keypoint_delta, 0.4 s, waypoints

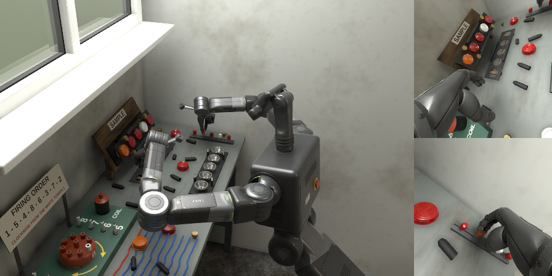R 4 1071 1907, 1 100 6, 23 -6 97, 9, tips 16 35 124, 24 59 125, 6 59 125, -10 42 56, -22 42 51. L -202 978 1397, 0 100 0, 53 0 -85, 74, tips 15 -2 124, 24 -91 125, 6 -91 125, -10 -40 66, -21 -39 60. Base. Camera 1132, 1 51 86, 100 -2 0

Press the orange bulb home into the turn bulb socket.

R501461435505499507490501490t502522491i497487495m500488494r500499501l500500500 L500500500503500496498500503t500500500i500500500m500500500r500500500l500500500 B500500500
